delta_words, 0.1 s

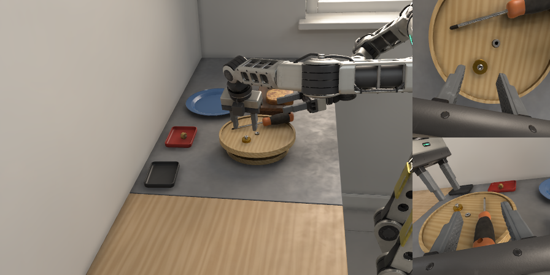R 195 708 1391, -98 12 -15, -15 0 99, 59. L 65 712 1283, 9 97 24, 93 0 -36, 48. Base. Camera 1686, -4 50 86, 100 7 0

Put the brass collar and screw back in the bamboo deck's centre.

R left 1 tipaway 0 L right 1 down 27 away 6 tipaway 0 close 3 B500500500
